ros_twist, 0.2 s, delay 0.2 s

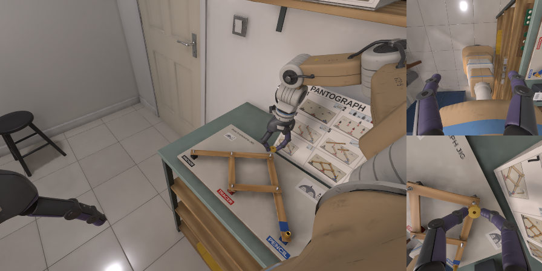R 312 -596 96, 0 -1 -100, -54 -84 0, 20, tips 0 -18 146, 0 18 146. L 283 48 350, -1 0 -100, 0 -100 0, 126, tips 0 75 146, 0 -74 147. Base. Head -40 42. Camera 81 -57 636, 57 -48 -67, -64 -77 0

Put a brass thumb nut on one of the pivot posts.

right_twist: {linear: {x: 0.005, y: 0.002, z: 0.000}, angular: {x: 0.00, y: 0.00, z: 0.00}}
right_gripper: {position: 0.005}
right_thumb: {thumb_x: 0.000, thumb_y: 0.000, thumb_z: 0.000}
right_index: {index_x: 0.000, index_y: 0.000, index_z: 0.000}
left_twist: {linear: {x: 0.000, y: 0.000, z: 0.000}, angular: {x: 0.00, y: 0.00, z: 0.00}}
left_gripper: {position: 0.126}
left_thumb: {thumb_x: 0.000, thumb_y: 0.000, thumb_z: 0.000}
left_index: {index_x: 0.000, index_y: 0.000, index_z: 0.000}
cmd_vel: {linear: {x: 0.000, y: 0.000}, angular: {z: 0.00}}
head: {pan: 0.00, tilt: 0.00}
